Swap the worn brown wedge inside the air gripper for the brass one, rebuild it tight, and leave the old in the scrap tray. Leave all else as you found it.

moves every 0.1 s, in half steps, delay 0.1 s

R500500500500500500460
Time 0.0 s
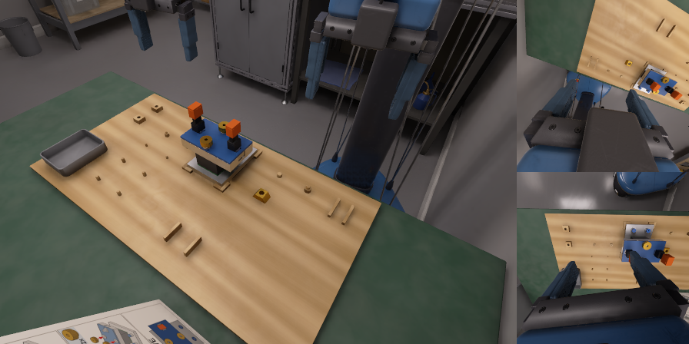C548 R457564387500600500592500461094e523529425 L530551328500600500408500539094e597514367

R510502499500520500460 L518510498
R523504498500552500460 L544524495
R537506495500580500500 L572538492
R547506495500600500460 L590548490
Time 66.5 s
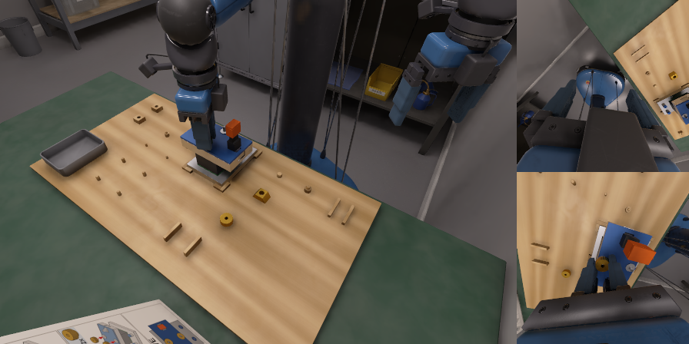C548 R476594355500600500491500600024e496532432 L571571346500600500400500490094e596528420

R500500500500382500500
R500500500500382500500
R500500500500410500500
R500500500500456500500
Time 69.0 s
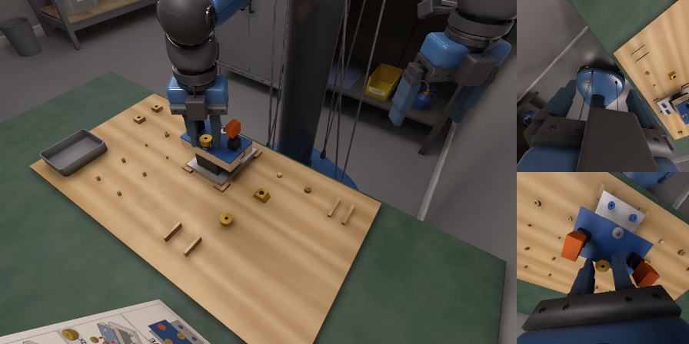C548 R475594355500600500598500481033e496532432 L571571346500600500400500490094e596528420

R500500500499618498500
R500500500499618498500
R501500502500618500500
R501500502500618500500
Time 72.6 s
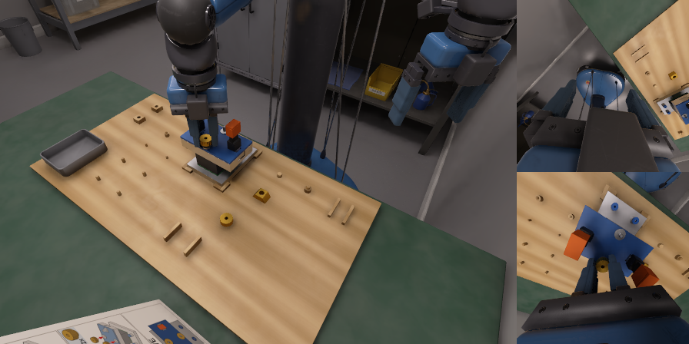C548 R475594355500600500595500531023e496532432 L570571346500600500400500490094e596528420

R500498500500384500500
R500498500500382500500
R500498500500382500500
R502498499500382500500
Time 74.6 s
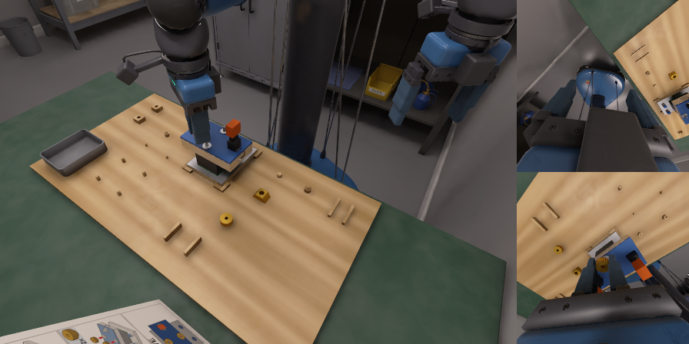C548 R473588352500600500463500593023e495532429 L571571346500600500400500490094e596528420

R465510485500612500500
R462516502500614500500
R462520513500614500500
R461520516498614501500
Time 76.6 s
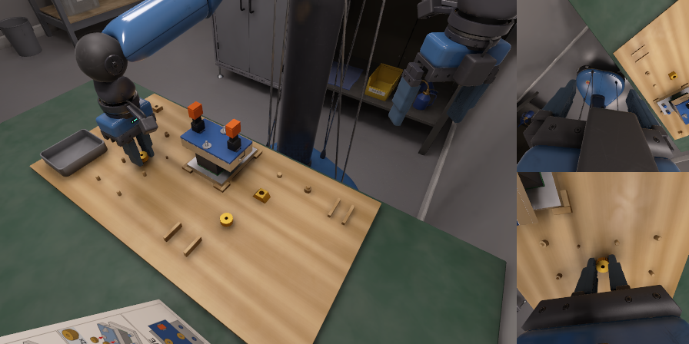C548 R437614362500600500445500417023e485530421 L571571346500600500400500490094e596528420

R501504502
hold
hold
R500500500500500500540
R500500500500500500540
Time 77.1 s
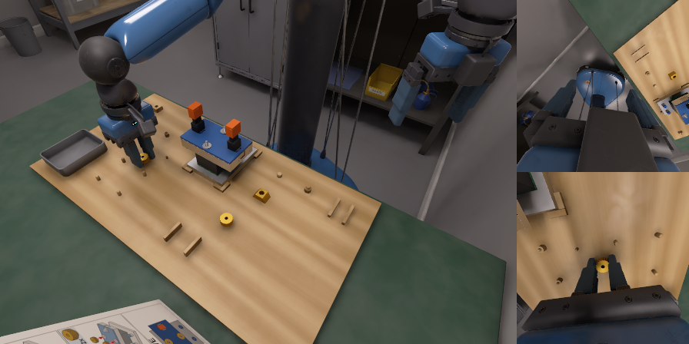C548 R437615362500600500443499418023e485530421 L571571346500600500400500490094e596528420

R500500500500500500540
R500500500500500500540
R500500500500500500540
R500498500500500500535
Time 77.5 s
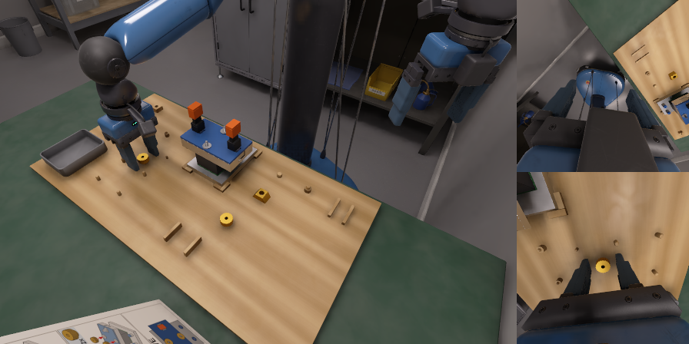C548 R437615362500600500443500418060e485530421 L571571346500600500400500490094e596528420

hold
hold
hold
hold
R500486500
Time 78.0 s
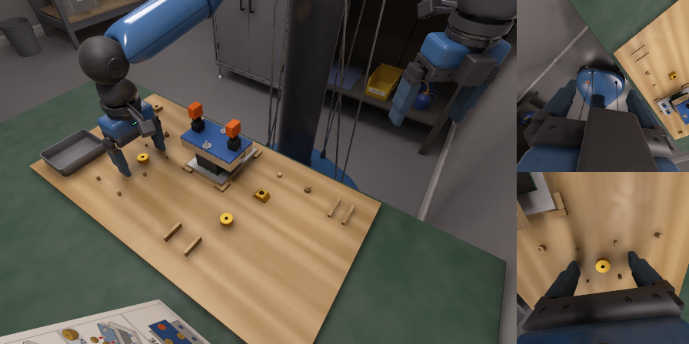C548 R437615362500600500443500418088e485530421 L571571346500600500400500490094e596528420

R500460500
R502434499
R503414501
R519418490
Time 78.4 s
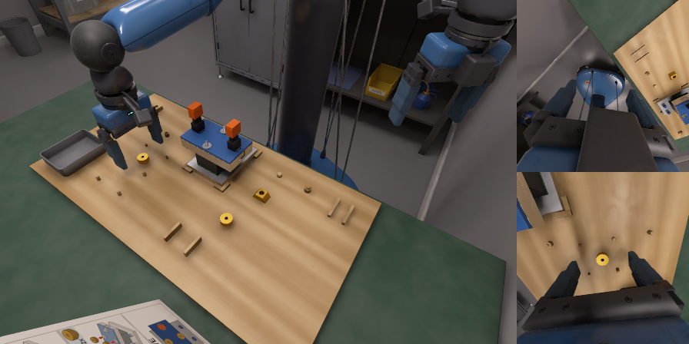C548 R437604362500600499443499418088e487531424 L570571346500600500400500490094e596528420

R546440467
R567466451
R577482444
R581490444
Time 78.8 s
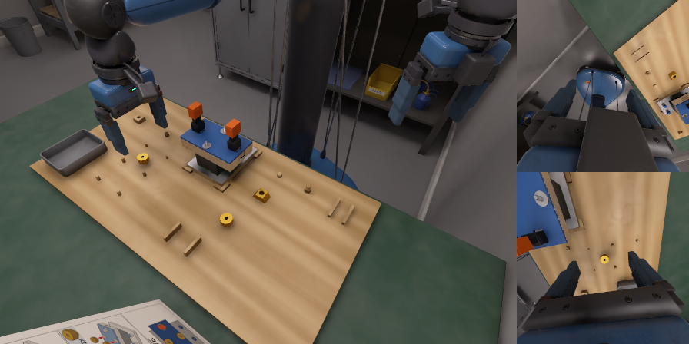C548 R448593354499600500443499418088e490531422 L571571346500600500400500490094e596528420

R583492447
R584492474
R583494515
R574498551
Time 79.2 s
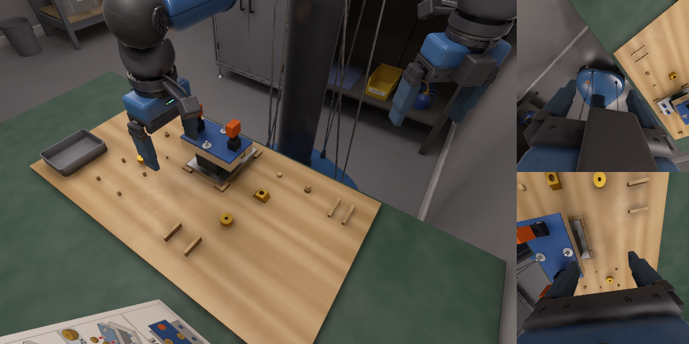C548 R466591346499600500443500418088e493531424 L571571346500600500400500490094e596528420

R563504573
R546516566
R528534540
R513536516
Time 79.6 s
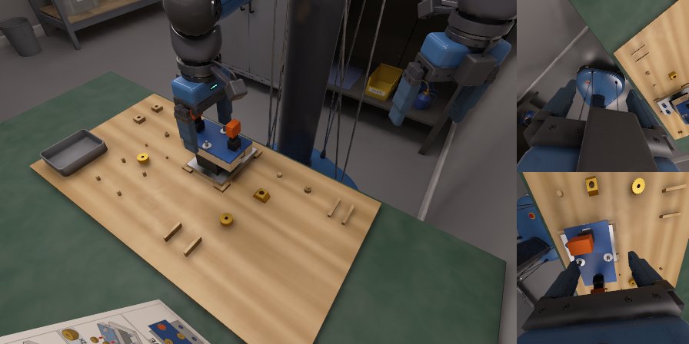C548 R478593360499600499443499418088e498532438 L571571346500600500400500490094e596528420

R503522505
hold
R500500500
hold
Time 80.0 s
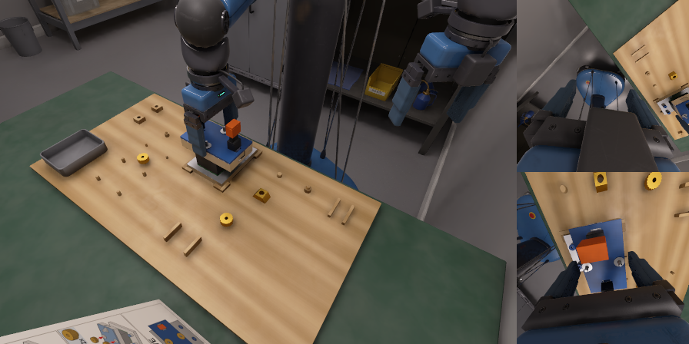C548 R479598361500600500443500418088e498532439 L570571346500600500400500490094e596528420

hold
hold
R500500500500500500460
R499500498500500500460
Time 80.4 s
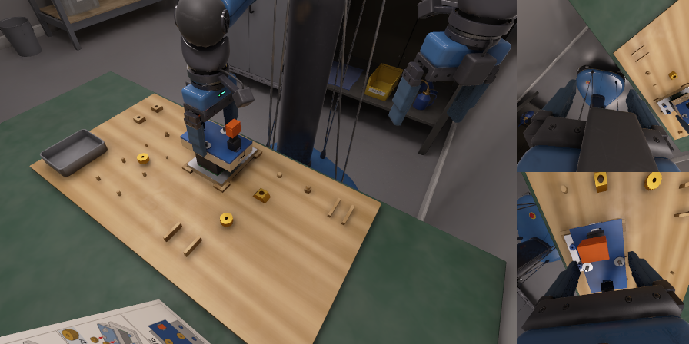C548 R479597361500600500443499418088e498532439 L571571346500600500400500490094e596528420

R500500500500500500460
hold
R501500502500500500460
R500500500500500500490
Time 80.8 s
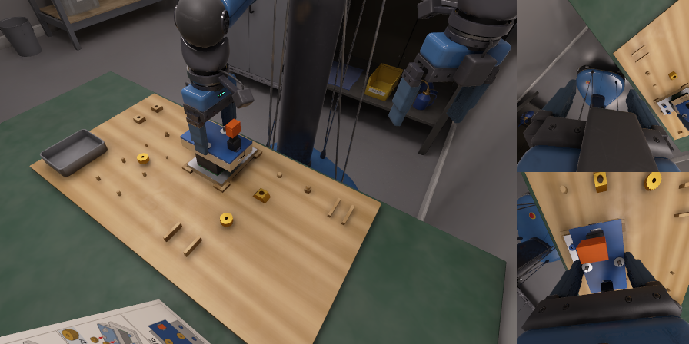C548 R479598361500600500443499418076e498532439 L571571346500600500400500490094e596528420

R500492500500500500490
R500480500500500500490
R500468500
R499458498
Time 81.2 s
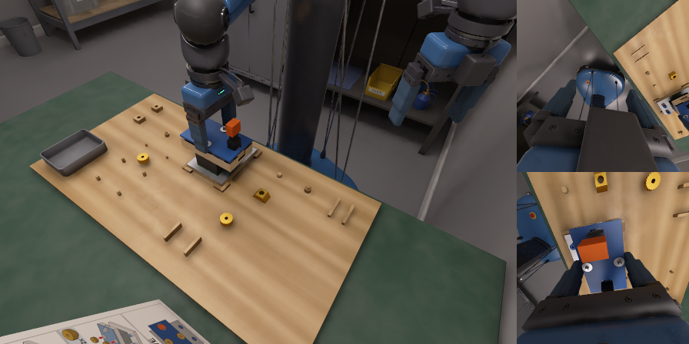C548 R479595361500600500443500418076e498532439 L570571346500600500400500490094e596528420

R490458485
R474466464
R462484445
R457502437
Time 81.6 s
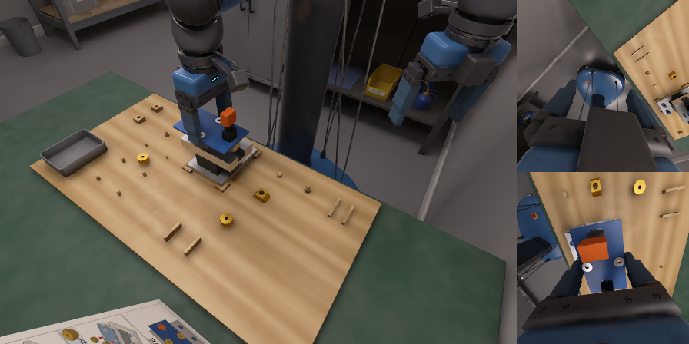C548 R477588357500600500443499418076e497532435 L571571346500600500400500490094e596528420

R457512435
R457516437
R462526445
R471544459
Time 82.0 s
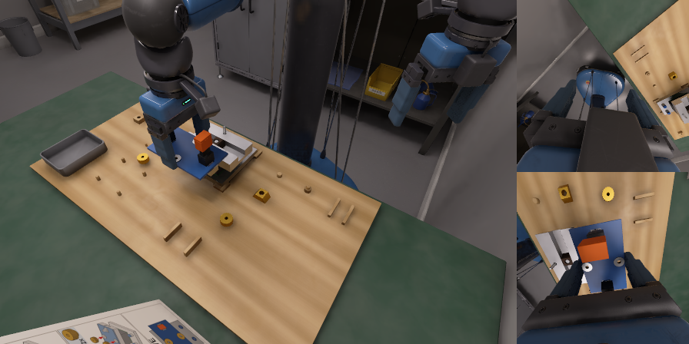C548 R467591343500600500443500418076e492531419 L570571346500600500400500490094e596528420

R484560474
R493568490
R499560498
R501544502
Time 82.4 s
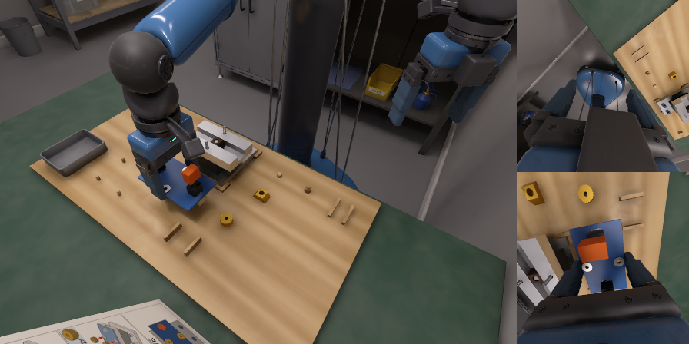C548 R463606337500600500443500418076e488528409 L570571346500600500400500490094e596528420

R502526504
R502514504
R501506502
R501504502
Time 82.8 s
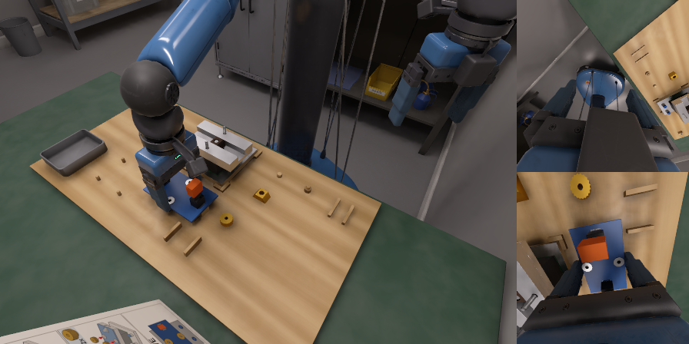C548 R463612337500600500443500418076e488527408 L570571346500600500400500490094e596528420

hold
R500500500
hold
hold
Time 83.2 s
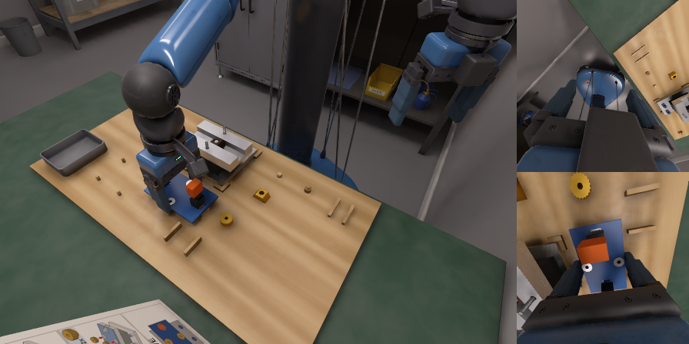C548 R463613337500600500443499418076e488527408 L571571346500600500400500490094e596528420

hold
R501502502500500500514
R501502502500500500512
hold
hold
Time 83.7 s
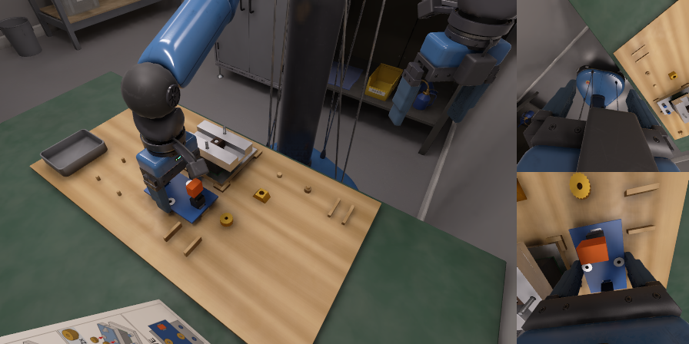C548 R463613337500600500443499418088e488527408 L571571346500600500400500490094e596528420

hold
hold
R500482500
R500452500
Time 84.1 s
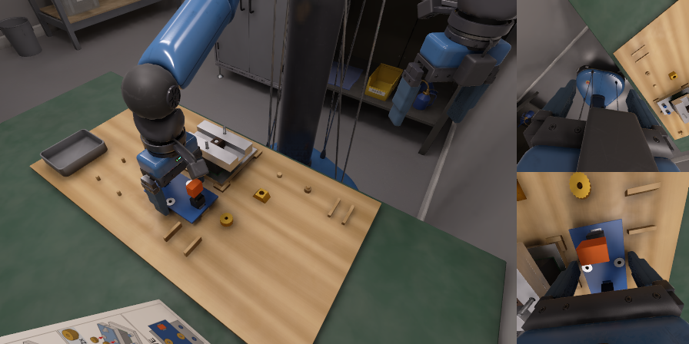C548 R463612337500600500443500418088e488528409 L571571346500600500400500490094e596528420

R500424500
R502406504
R514412522
R536436551
